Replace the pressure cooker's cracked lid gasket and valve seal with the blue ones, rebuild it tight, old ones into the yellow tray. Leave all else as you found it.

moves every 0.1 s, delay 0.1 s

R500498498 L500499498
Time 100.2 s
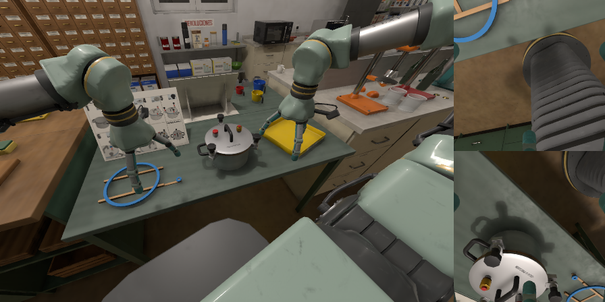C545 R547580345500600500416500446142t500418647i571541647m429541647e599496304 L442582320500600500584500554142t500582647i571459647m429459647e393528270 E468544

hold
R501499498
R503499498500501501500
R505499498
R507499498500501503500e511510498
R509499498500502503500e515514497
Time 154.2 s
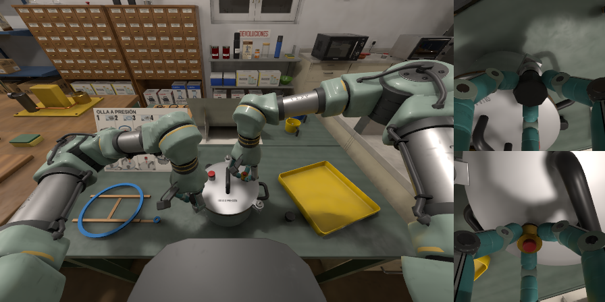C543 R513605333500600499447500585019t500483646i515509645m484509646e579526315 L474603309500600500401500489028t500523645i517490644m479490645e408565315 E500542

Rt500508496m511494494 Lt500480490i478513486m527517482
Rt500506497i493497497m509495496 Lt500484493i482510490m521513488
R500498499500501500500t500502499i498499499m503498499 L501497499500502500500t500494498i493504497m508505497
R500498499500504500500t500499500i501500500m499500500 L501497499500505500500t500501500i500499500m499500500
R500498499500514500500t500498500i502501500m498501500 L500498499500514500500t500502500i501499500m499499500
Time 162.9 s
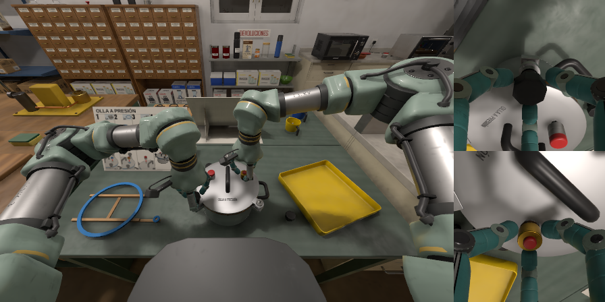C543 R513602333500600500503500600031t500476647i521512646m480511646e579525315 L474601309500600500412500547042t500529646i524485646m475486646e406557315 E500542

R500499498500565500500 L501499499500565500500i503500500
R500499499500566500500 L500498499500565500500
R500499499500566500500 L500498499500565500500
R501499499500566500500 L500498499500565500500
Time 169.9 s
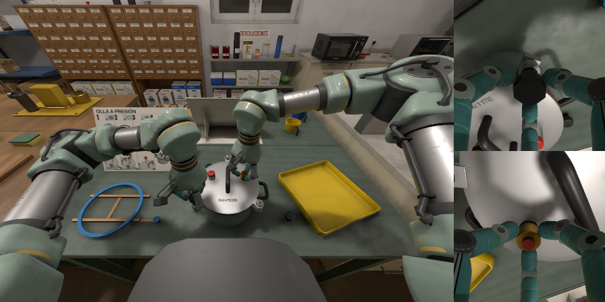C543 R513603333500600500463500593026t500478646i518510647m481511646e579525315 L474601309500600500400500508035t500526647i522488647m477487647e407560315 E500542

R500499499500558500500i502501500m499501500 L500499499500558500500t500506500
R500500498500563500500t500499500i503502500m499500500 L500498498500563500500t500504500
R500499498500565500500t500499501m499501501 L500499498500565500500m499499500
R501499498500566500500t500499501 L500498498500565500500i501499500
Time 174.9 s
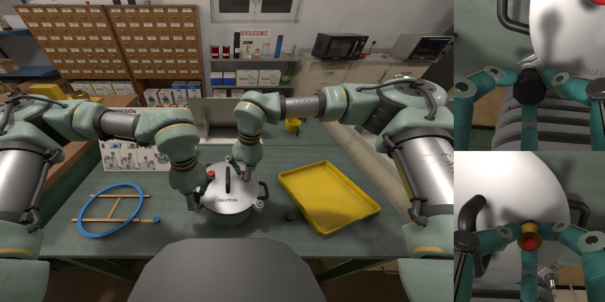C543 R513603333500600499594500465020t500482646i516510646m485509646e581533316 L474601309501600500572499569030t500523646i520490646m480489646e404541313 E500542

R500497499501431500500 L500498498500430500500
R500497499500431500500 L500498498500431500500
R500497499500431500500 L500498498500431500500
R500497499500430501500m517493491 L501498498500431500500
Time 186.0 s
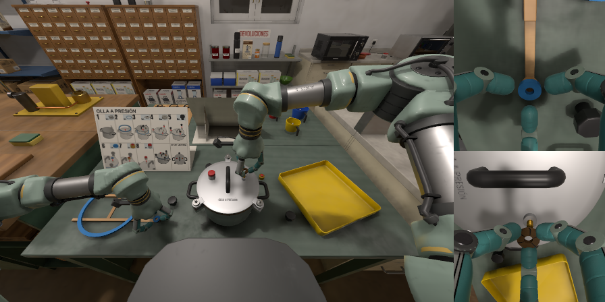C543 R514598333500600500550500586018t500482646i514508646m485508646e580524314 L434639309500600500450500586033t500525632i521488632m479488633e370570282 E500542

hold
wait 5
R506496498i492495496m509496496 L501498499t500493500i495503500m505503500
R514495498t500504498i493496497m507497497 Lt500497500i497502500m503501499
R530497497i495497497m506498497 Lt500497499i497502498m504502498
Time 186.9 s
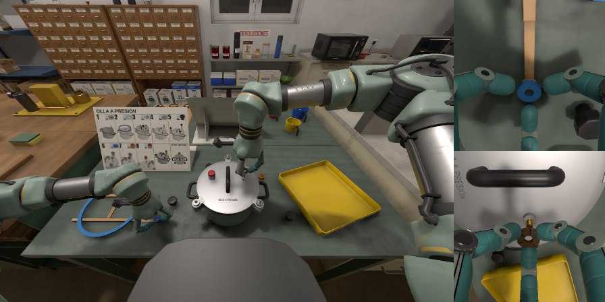C543 R515597333500600500550500586018t500482646i514508646m485508646e581523314 L434639309500600500450500586026t500521632i519489633m482489633e370570282 E500542

R545503495500499500500t500503499i495497498m505498498 Lt500499500i498501500m503502500
R557509494t500503499i496498498 Lt500497500i496502500m504502500
R563513493500498500500t500502499m504498498 Li497502501m503502501
R565516493 Lt500496500i496502500m504502500
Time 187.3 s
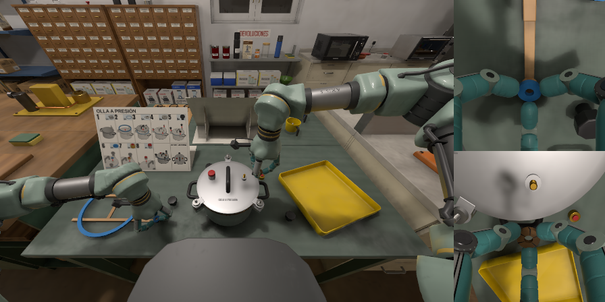C543 R531600332500600500550500587019t500481646i515508646m485509646e596525308 L434639309500600500450500586020t500519632i516491632m485491632e370570282 E500542

R565518493500498500500 Lt500496500i496502500
R564520493500498500500i496498498 Lt500499500i499500500m500501500
R564521493m503499499 Lt500499499i497502498m503502498
R564522493500498500500 Lt500498497i496503496m505503496
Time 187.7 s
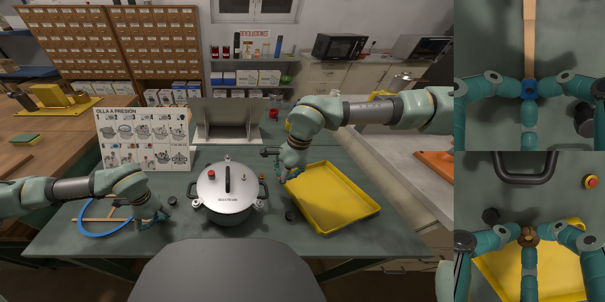C543 R550605330499600500548501588019t500481646i515508646m485508646e609529300 L434639309500600500450500586017t500517633i514491633m486492633e369570282 E500542

R563523493 Lt500498498
R563524494500498499500 Lt500496498i495503497m506503497
R562525494
R562526494500498499500
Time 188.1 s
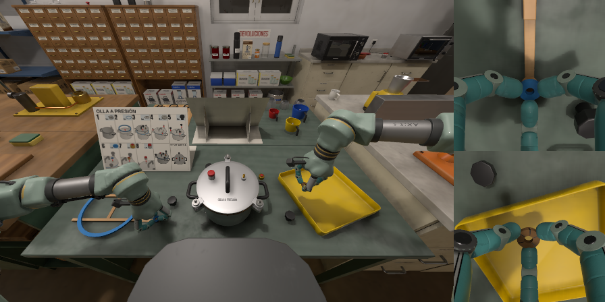C543 R571614328499600500546501589020t500481646i515508646m485509646e623535287 L434639309500600500450500586017t500518632i514492632m486492632e369570282 E500542

R559527493 Lm505503497
R552528494 L500496500
R542528495500499500500e514523480 L500494500
R527530497 L500491500
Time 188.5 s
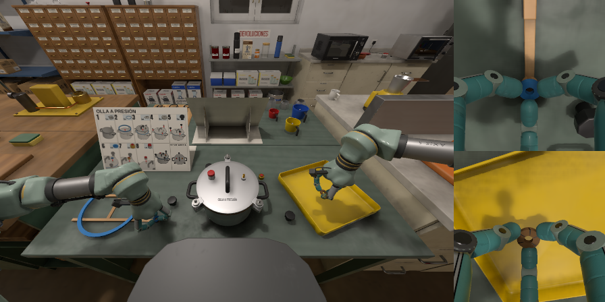C543 R592624327499600499544501590020t500481645i515508646m485509646e633543274 L434638309500600500450500586017t500517632i514492633m487492633e369570282 E500542

R514532498 L500490499
R504530499 L500488499
R500525499 L499488499
R499518499 L499486499
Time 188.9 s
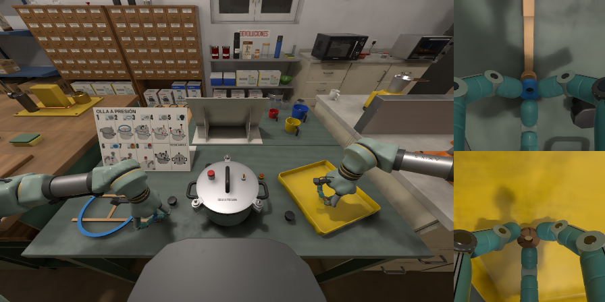C543 R596635326499600499544501590020t500481645i515508646m485509646e634549274 L434635309500600500450500586017t500517632i514492633m487492633e369568282 E500542

R499513499 L499486498
L500489498
hold
hold
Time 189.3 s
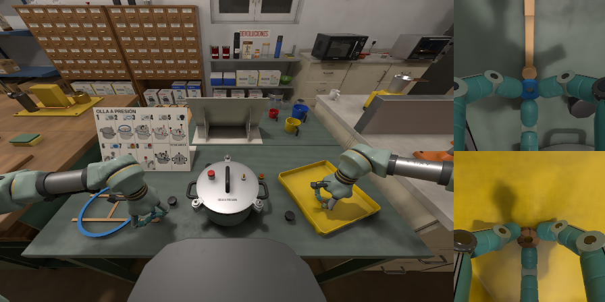C543 R596639326499600499544501590020t500481645i515508646m485509646e633550275 L434632309500600500450500587017t500517632i514492633m487492633e369567282 E500542

R500499499
hold
Rt500502500i496499499m503497499
hold
L499499500
hold
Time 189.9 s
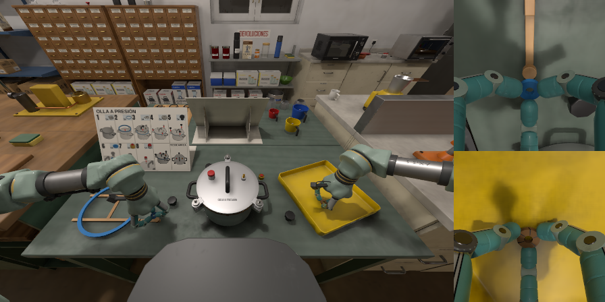C543 R596639326499600499544501590020t500481646i515508646m484508646e633550274 L434632309500600500450500586017t500517632i514492633m487492633e369566283 E500542

hold
hold
R499499499501501500500t500502499i498498499m503499499 L500493499
R499499499501503500500t500501500i499499500m501500500 L503484500
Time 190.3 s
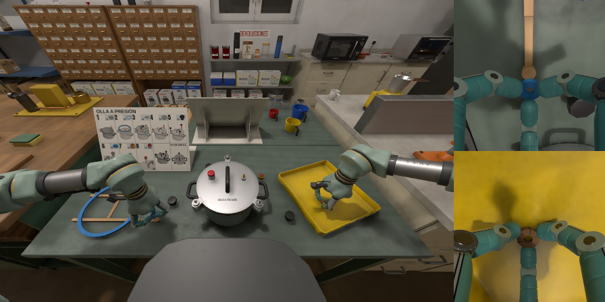C543 R596639326499600499544501590020t500481646i515509646m484508646e633550274 L434632309500600500450500586017t500517632i514492633m487492633e369566282 E500542

R499499499500504500500t500499500i501500500m499500500 L511469502
R500498499500504500500t500498500i502501500m498501500 L521458505
R500492499500503500500t500496500i503502500m497502500 L533452509
R500484499t500495500i504503500m496502500 L542451512
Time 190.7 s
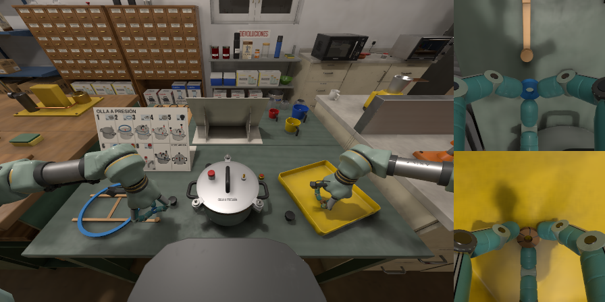C543 R596639326500600500548500588024t500479646i517509646m483509646e634550274 L439620311500600500450500586017t500517632i514492633m487492633e373561289 E500542

R500471499t500495500i506504500m494504500 L549454514
R498463500 L553457515
R491465504500502500500m497503500 L555461516
R481473510500505500500 L557464516
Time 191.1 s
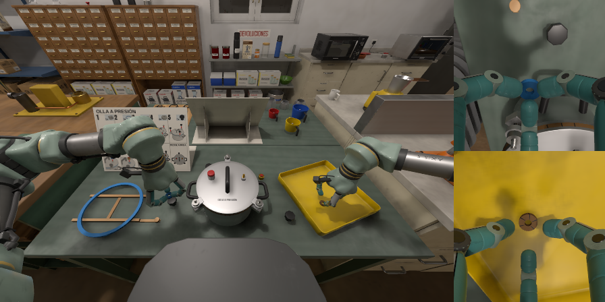C543 R595630326499600500549500587035t500474646i522512646m478512646e634548272 L454607315500600500450500586017t500517632i514492633m487492633e383556300 E500542

R465484518499509500500 L559468517
R452491526499513500500 L560471517
R442496531499515500500 L561474518
R439499533500517499500e458497555 L562477518
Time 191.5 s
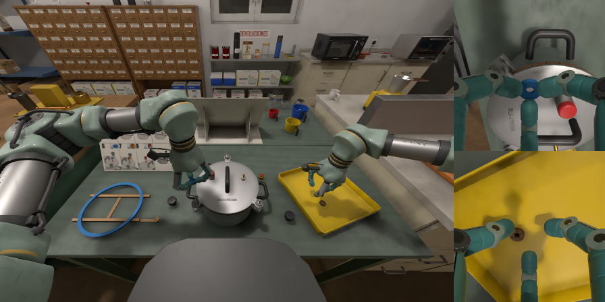C543 R584625333499600499558501582036t500474646i523513646m477513647e629545280 L474596322500600500450500586017t500517632i514492633m487492633e402549313 E500542

R438501533501518500500 L563480518
R438502533501518500500 L564485518
R438503533501518500500 L564493518
R439504533500517500500 L562502517
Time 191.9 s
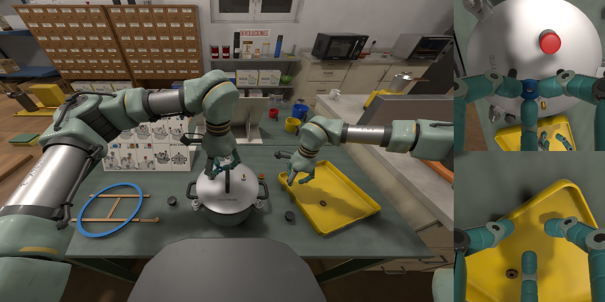C543 R564625344500600499573500568036t500474646i523513646m477513647e615544297 L495590328500600499450501587017t500517632i514492633m487492633e424543320 E500542

R441505532500516500500 L550516514
R445505529500514500500 L536526510
R456504522501510500500 L519530505
R468502515501507500500 L508525501
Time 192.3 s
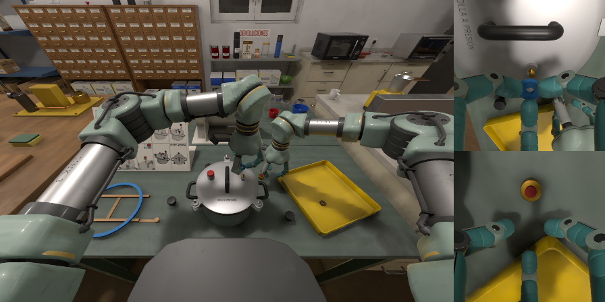C543 R544628355500600499584501554036t500474646i523513646m477513647e597547311 L512596333500600499450501586017t500517632i514492633m487492633e442544322 E500542

R483500507 L501515499
hold
hold
hold
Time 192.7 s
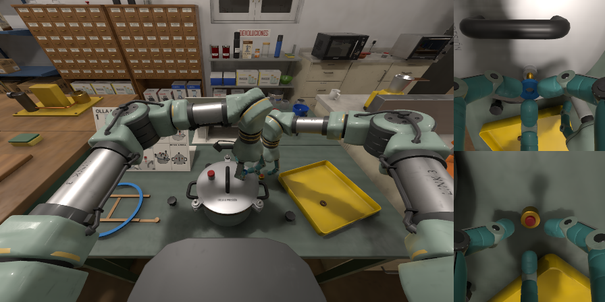C543 R539628358500600499587500550036t500474646i523513646m477513647e590548315 L514601333500600500450500586017t500517632i514492633m487492633e444548323 E500542

hold
R499499500
hold
R499499499 L498498499
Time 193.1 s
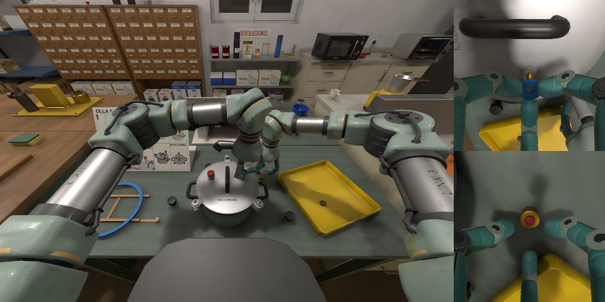C543 R539628358500600499587500550036t500474646i523513646m477513647e590549315 L513601333500600500450500586017t500517632i514492633m487492633e444549323 E500542

hold
hold
R499505499 L499503499
R498513500 L499508499
R498521500 L499511499
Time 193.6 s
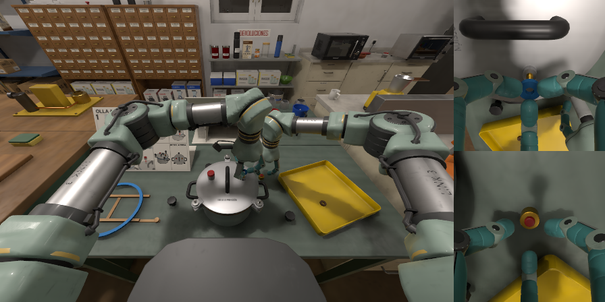C543 R538630358500600500587500550036t500474646i523513646m477513647e590550315 L513602333500600500450500587017t500517632i514492633m487492633e444549323 E500542

R498525500 L499511499
R498522499 L499509499
R499516499 L499509498
R499508498 L499507498
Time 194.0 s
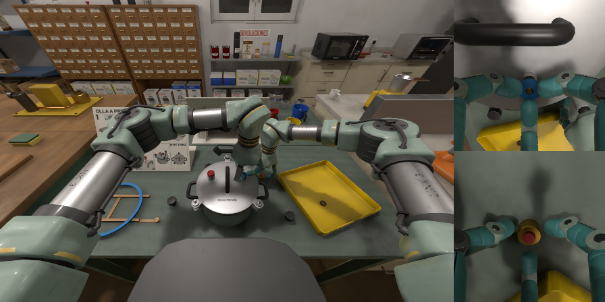C543 R538638359500600499587500550036t500474646i523513646m477513647e588555315 L513606333500600500450500586017t500517633i514492633m487492633e444552323 E500542

L499506498
L499503499
hold
hold
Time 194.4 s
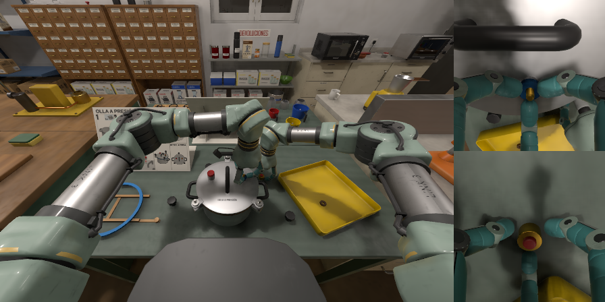C543 R538639359500600500587500550036t500474646i523513646m477513647e588555315 L513608333500600500450500587017t500517633i515492633m487492633e444553323 E500542

hold
hold
hold
R499498499
R498498499
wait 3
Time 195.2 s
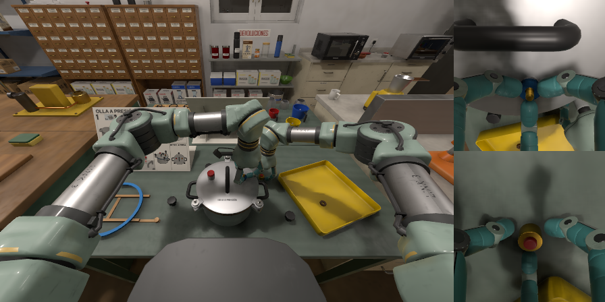C543 R538639359500600499587500550036t500474646i523513646m477513647e588555316 L513608333500600500450500586017t500517633i515492633m486492633e444553323 E500542

Rt500504500i497498500m504498500 L499499499500499500500t500498499i495502497m504503497
Rt500508500i494496500m507496500 L499499499500497500500t500499500i498501499m501501499
Rt500503499i495497498m505497498 L499499499500496500500t500501500i501500500m499500500
Rt500502500i498499500m502499500 L499499499500496500500t500502500i502499500m498499500
Rt500504500i496498500m504498500 L499499499500496500500t500504500i504498500m497498500
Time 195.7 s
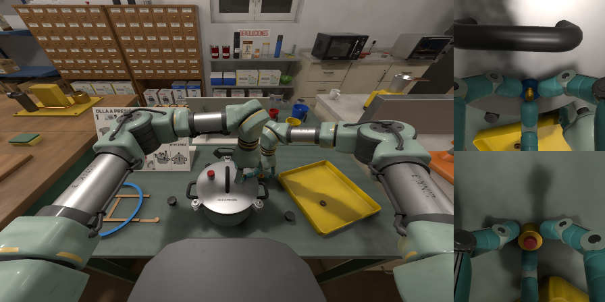C543 R538639359500600499587500550026t500479646i518510646m482510646e588555316 L513608333500600500447500585018t500518633i515492633m486492633e444553323 E500542

Rt500503501i497499501m503499501 L499498499500496500500t500508500i507496500m492495500
Rt500504500i496498500m504498500 L499492498t500506500
Rt500503498i496497497m505497497 L499484498500498500500m495497500
Rt500508496i490494494m511493494 L496471498500496500500
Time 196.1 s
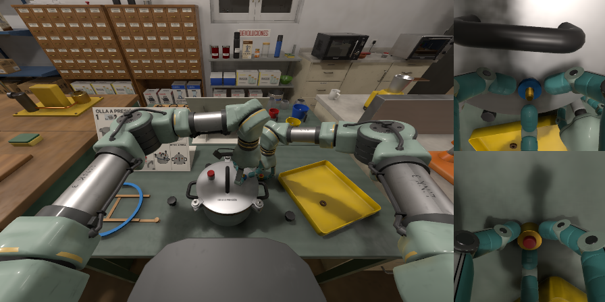C543 R538639359500600499587500550023t500481647i517510647m483510647e588555316 L513607333500600500444500583032t500525633i521488633m479488633e444553323 E500542

Rt500512493i484491490m516490490 L491460498500493500500
R500497499t500512494m515491491 L477455497500488500500
R499493499i485492492m515492492 L463457494500485500500
R499483499500496500500 L448465492500481500500
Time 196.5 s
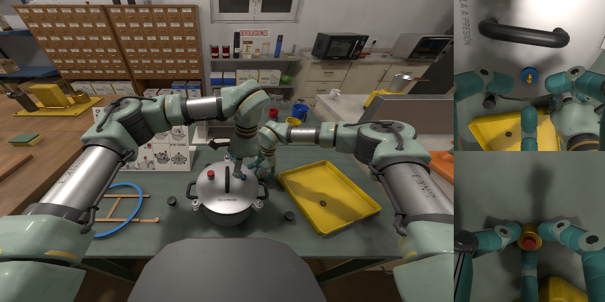C543 R538639359500600499587500550020t500482646i516509645m484509646e588555315 L509595333500600500437500577034t500525633i522488633m478487633e441546322 E500542

R498472498500489500500 L440473491500479500500
R497456497501477500500 L436481491500477500500
R496444495500467500500 L435486491500476500500
R493435492500457500500 L434491491500476500500e440505482
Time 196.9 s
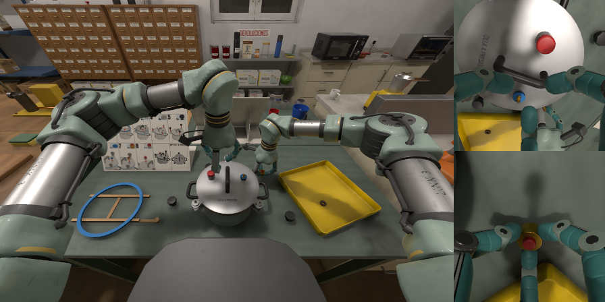C543 R538629358500600500578500563020t500482646i516509645m484509646e589550315 L490586330501600500420500560034t500525633i522488633m478487633e424541320 E500542

R490433489500452500500 L433494490499476501500e441507479
R484434483500448500500 L433497491499476501500
R479437478500447500500 L434498491499476501500
R473444471500446500500 L434500491500477500500
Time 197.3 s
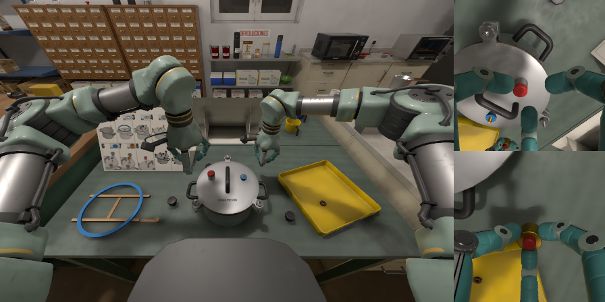C543 R533605354500600500526500597020t500482646i516509645m484509646e589531313 L465585327500600500405500531034t500525633i522488633m478487633e399543311 E500542

R467452465500446500500 L435501490500478500500
R461465459500448500500 L437502491500480500500
R458479456499451500500 L443502492500483501500
R463496460499459500500 L455502494500487501500
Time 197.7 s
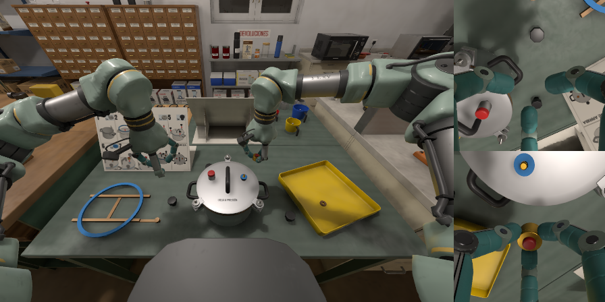C543 R523593343500600500472499596020t500482646i516509645m484509646e586523311 L446585325501600500401501510034t500525633i522488633m478487633e385545301 E500542

R471510468499468500500 L470501495500492501500
R483518480500480500500 L485500497
R493519490
R499513497 L500499499500499500500
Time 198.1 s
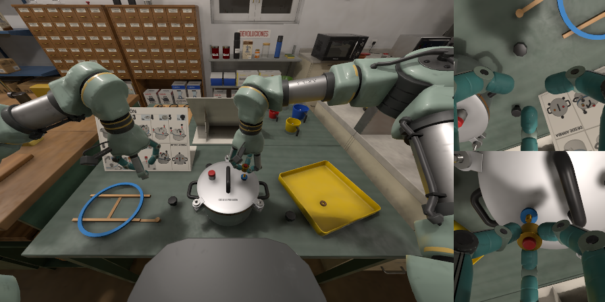C543 R513597333500600500440500580020t500482646i516509645m484509646e580522314 L436586324500600500400500501034t500525633i522488633m478487633e376546292 E500542

hold
hold
Ri486491493
R501498498
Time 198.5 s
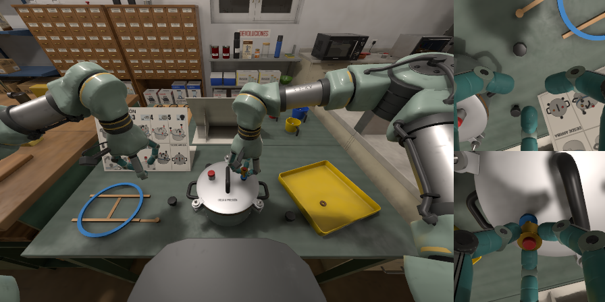C543 R513598333500600500439500580020t500482646i516509645m484509646e579523314 L436586324501600500400501500034t500525633i522488633m478487633e376546292 E500542

hold
hold
L502498499
L504498499
hold
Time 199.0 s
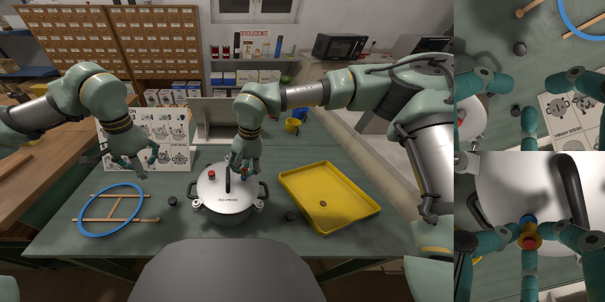C543 R513598333500600500440500580020t500482646i516509646m485509646e579523314 L436586324501600500400501500034t500525633i522488633m478487633e376546292 E500542

hold
hold
R501499499
R502502500
R503506500
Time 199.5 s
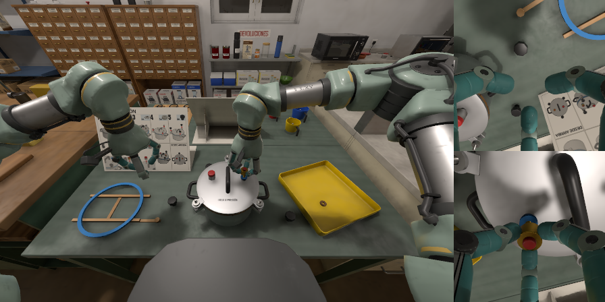C543 R513598333500600500440500580020t500482646i516509646m485509646e579523314 L436586324501600500400501500034t500525633i522488633m478487633e376546292 E500542

R503509500
R503510499
R502510499
R501508499
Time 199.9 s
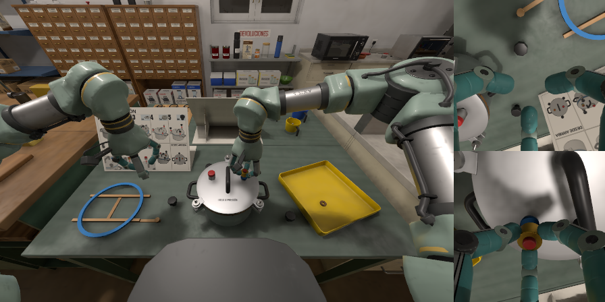C543 R514601334500600500440500580020t500482646i516509646m485509646e580525315 L436586324501600500400501500034t500525633i522488633m478487633e376546292 E500542

R500505499
hold
L501499499
Ri484492492m513492493
hold
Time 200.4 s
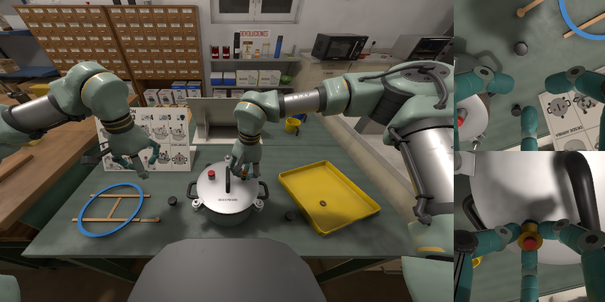C543 R514603334500600500440500580019t500482645i517508646m486508645e579526315 L436586324501600500400501500034t500525633i522488633m478487633e376546293 E500542

R501500499500501500500
R501500499500507500500
R501500499500517500500
R501500499500536500500
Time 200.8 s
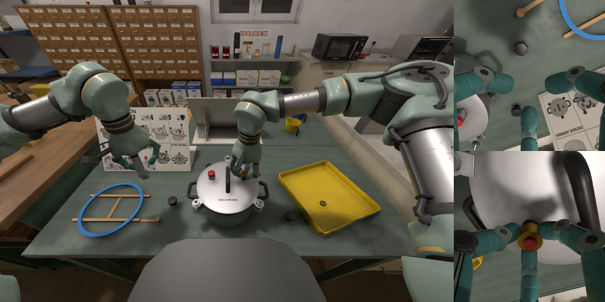C543 R514603334500600500443501582019t500482645i516509646m485508645e580526315 L436586324501600500400501500034t500525633i522488633m478487633e376546293 E500542

R501500499500553500500
R501500498500565500500
R501500498500569500500
R501500498500570500500
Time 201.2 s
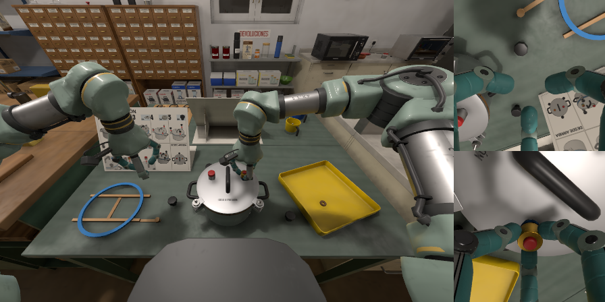C543 R514603333500600499507501600019t500482645i516509646m485508645e580529316 L436586324501600500400501500034t500525633i522488633m478487633e376546293 E500542

R501500498500570500500
R501500498500570500500
R501500498500570500500
R501500498500570500500
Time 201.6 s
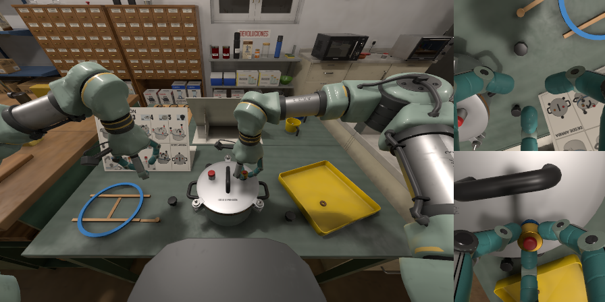C543 R514603333500600499577501564019t500482645i516509646m485508645e581532316 L436586324501600500400501500034t500525633i522488633m478487633e376546293 E500542

R500500498500570499500
R500500498500569499500e501515503
R500500498500569499500i484491491m513494493
R500500498500569500500
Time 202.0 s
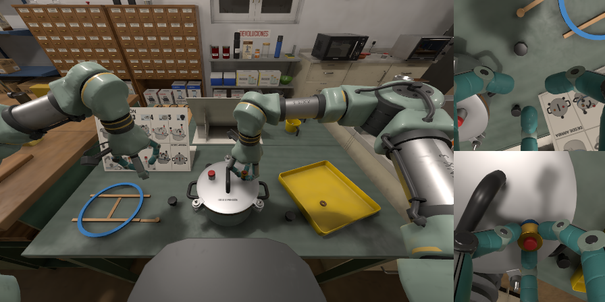C543 R514603333500600500600500499019t500482645i516509646m485508645e582534317 L436586324501600500400501500034t500525633i522488633m478487633e376546293 E500542

R500500498500570500500
R500500498500570500500
R500500499500570500500
R500500499499569500500
